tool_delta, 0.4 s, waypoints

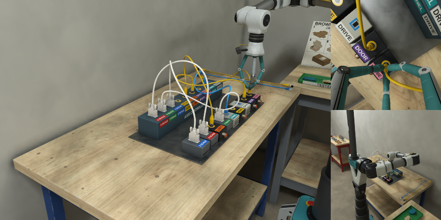R 376 449 1246, 0 100 0, 17 0 98, 6, tips 0 -10 197, 8 5 197, -7 5 195. Base. Camera 532, 0 41 91, 100 0 0

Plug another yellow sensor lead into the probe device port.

R500500500500500500529t500487503i512507503m485507505 B500500500
